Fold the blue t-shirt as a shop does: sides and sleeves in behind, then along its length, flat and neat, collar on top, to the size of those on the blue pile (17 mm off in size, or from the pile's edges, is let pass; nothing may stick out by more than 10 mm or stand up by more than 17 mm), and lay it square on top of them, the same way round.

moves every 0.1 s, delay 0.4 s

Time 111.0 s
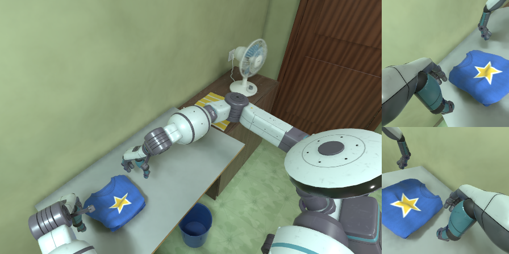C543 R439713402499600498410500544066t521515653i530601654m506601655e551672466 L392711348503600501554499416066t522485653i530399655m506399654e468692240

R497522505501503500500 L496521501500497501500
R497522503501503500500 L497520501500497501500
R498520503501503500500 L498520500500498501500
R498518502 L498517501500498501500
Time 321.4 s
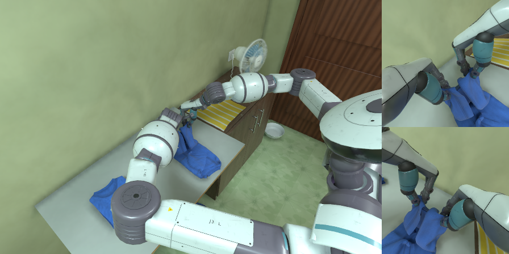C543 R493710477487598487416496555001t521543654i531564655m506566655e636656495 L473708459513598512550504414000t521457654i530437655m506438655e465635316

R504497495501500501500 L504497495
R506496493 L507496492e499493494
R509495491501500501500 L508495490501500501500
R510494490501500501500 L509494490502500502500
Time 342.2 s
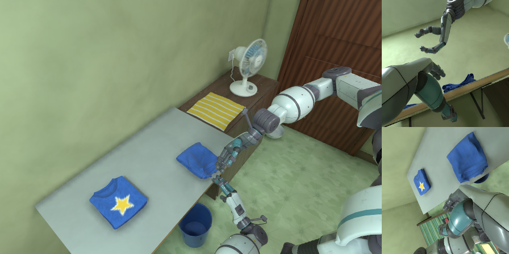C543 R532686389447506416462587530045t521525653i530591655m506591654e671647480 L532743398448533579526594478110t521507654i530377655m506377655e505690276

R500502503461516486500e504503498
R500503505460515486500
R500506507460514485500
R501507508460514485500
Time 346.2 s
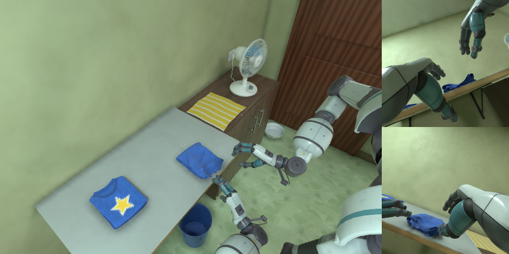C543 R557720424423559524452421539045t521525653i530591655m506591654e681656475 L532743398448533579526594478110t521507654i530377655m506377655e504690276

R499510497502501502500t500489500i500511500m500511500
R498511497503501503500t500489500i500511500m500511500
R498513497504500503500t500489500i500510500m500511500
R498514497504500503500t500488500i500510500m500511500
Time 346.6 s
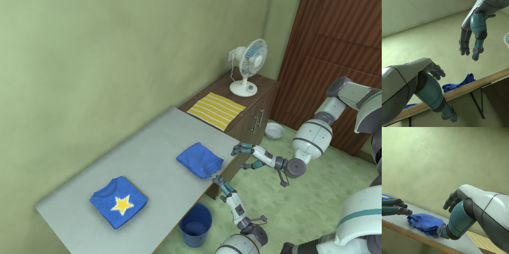C543 R557721424422557525453420537059t521518653i530598655m506598654e680658474 L532743398448533579526594478110t521507654i530377655m506377655e505690276

R498514497504501503500t500488500i500510500m500510500
R498514496504501503500i500507500m500507500e489514495
R499514496504500503500e489513494
R499513496504501503500e491513494
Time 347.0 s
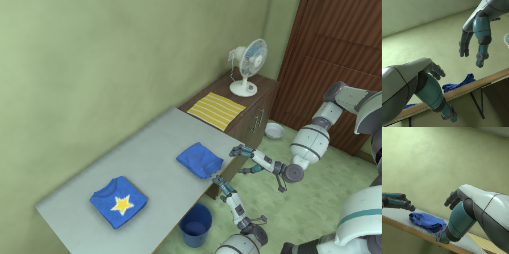C543 R556726423420553528457417534088t521504653i530613655m506613654e678663472 L532743398448533579526594478110t521507654i530377655m506377655e505690276

R499513497504501503500
R499513497504501503500
R499512497504501503500
R499510497504501503500
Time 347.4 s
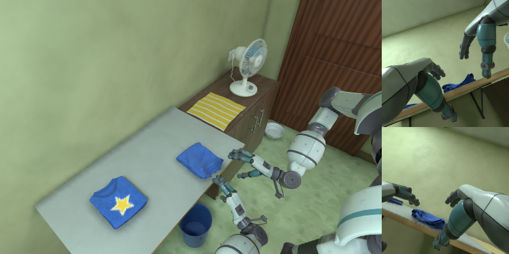C543 R555731421418547532461413529110t521493653i530623655m506623654e674669470 L532743398448533579526594478110t521507654i530377655m506377655e505690276

R499510498504500502500
R498509499504501502500
R498508499504501501500
R497507500503501501500 L498500501500501500500
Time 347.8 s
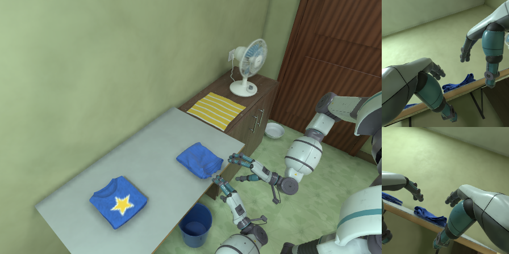C543 R555736420416541536466409524110t521492653i530623655m506623654e670675467 L532743398448533579526594478110t521507654i530377655m506377655e505690276

R497507502503501501500 L496500503
R495506502503501501500 L494501505500501501500
R494505503503501501500 L494502505e496496505
R493504504502501501500 L492501506499501501500
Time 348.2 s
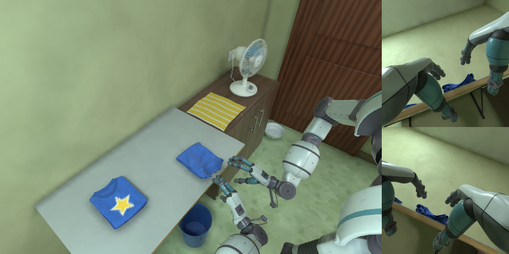C543 R554740419415536539469407519110t521492653i530623655m506623654e668679464 L532743398448533579526594478110t521507654i530377655m506377655e505690276

R493504505 L492501507499502501500
R491503505501501500500e491501500 L491501507499502501500
R490502506501502500500 L491501507499502501500
R488501507 L491501507499502501500
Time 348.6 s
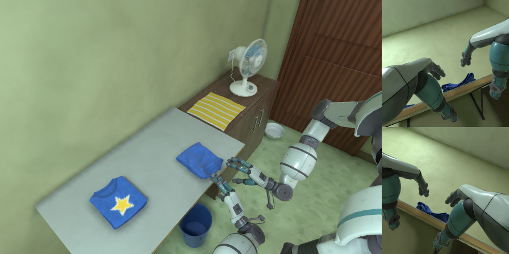C543 R552742421415533541471406515110t521492653i530623655m506623654e666682463 L530744399449532580525594478110t521507654i530377655m506377655e504689277

R489501507500501500500 L491502507499502501500
R489500507499501500500 L491501507499501502500
R489500508 L491501508499501501500
R489500508500501500500 L491501507499502501500
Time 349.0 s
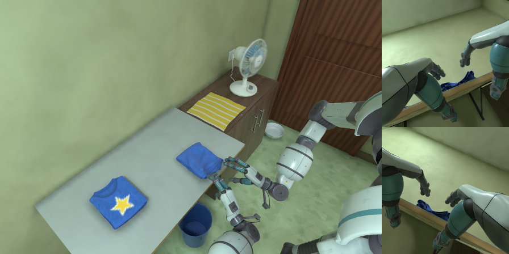C543 R549744423416532543472405514110t521492653i530623655m506623654e663683463 L527744403450533580523594476110t521507654i530377655m506377655e502687278

R489500507500502500500 L490501507499502501500e495493506
R490500506 L491501506499502501500e495494506
R491499506499501499500 L492500507e496496505
R493500506 L493501506499501501500
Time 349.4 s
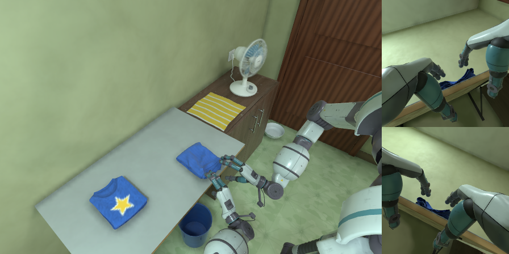C543 R544744426416532544472405515110t521492653i530623655m506623654e661683462 L523745406451533581521594474110t521507654i530377655m506377655e501686280

R494499505 L493500506
R496499503 L494501504500501501500
R497500502 L495501503
L497500502499501500500
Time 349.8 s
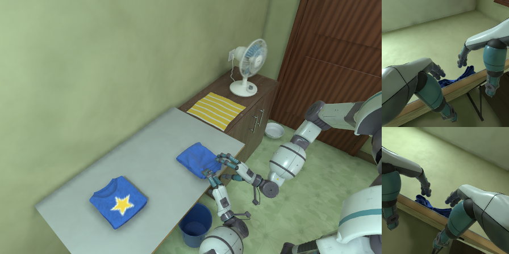C543 R540744429417532546472405516110t521492653i530623655m506623654e658683462 L519745409453533582519594473110t521507654i530377655m506377655e499684282

hold
hold
hold
Rt500503500i500497500m500496500 Lt500498500i500502500m500503500
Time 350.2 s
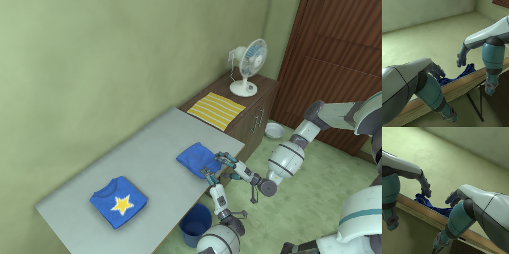C543 R538744431417533546471406516110t521492653i530623655m506623654e658683463 L516745411454532583517595472110t521507654i530377655m506377655e498683283

Rt500506500i500494500m500493500 Lt500494500i500506500m500507500
R499500500t500509500i500491500m500490500 L499500500t500491500i500509500m500509500
Rt500510500i500490500m500490500 Lt500490500i500510500m500510500
Rt500510500i500490500m500495500 Lt500490500i500510500m500510500
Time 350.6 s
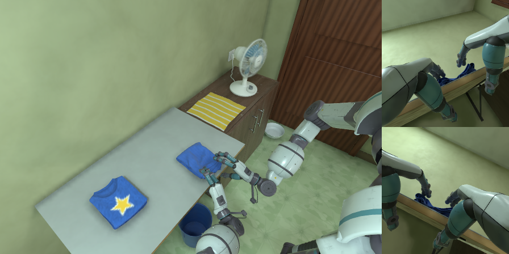C543 R538744431417533546471406516110t521493653i530623655m506623654e658683463 L516745411454533582517594471110t521507654i530377655m506377655e498682283

Rt500503500i500496500m500495500 Lt500497500i500503500m500505500
Rt500503500i500497500m500496500 Lt500498500i500503500m500504500
Rt500502500m500496500 Lt500498500i500502500
hold
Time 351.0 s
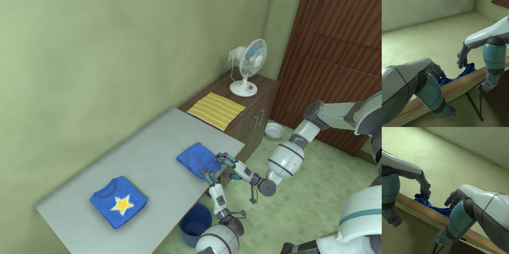C543 R537744431417533546471406516087t521504654i530611655m506611654e658683463 L516745411454533582517594471088t522496654i530389655m506388655e498682283

Lt500502500i500498500
Rt500510500i500493500m500496500 Lt500495500i500504500m500503500
Rt500501500i500499500m501500500 Lt500501500i500500499m500501500
Rt500505500i500497500m500498500 Li500499500m500501500
Rt500496500i500504500m500502500 Lt500490499i500506500m500505499
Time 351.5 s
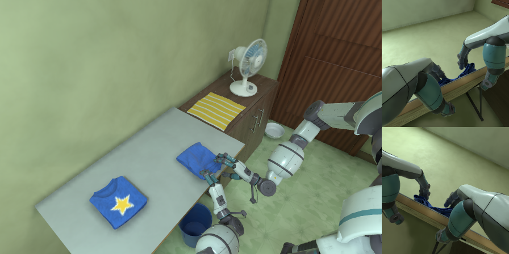C543 R537744431417533546471406516078t521508654i530607655m506606654e658683463 L516745411454533582517594471078t522492654i530393655m506393655e498682283

Lt500499500i500501500m500499500
R500501501 L500500501i500499500m500498500
R500502501 L499501501t500504500
R499502501
